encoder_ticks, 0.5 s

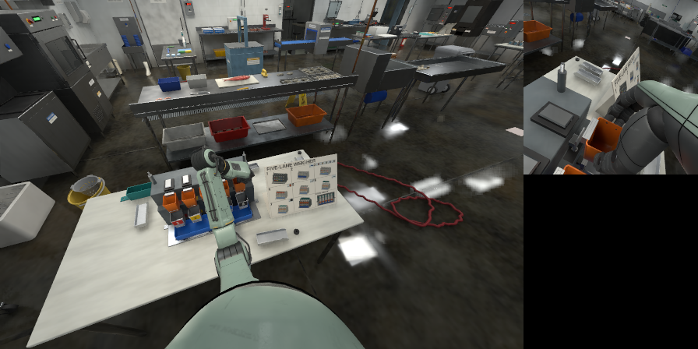R joints -25 33 98 -40 -111 76, 688 141 265, 24 11 -97, 39 -92 -1, 50, tips 19 20 149, 31 89 150, 8 88 150, -13 51 67. Torso joints 659. Base. Head 3 45. Camera 111 4 881, 71 3 -71, 5 -100 0
1769,2420,3157,1590,787,2909,50,19,20,149,31,89,150,8,88,150,-13,51,67,659,0,0,2048,2079,2561

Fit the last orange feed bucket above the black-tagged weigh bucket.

1770,2429,3126,1596,804,2923,35,20,36,147,30,80,149,7,80,148,-13,51,67,659,0,0,2048,2078,2561
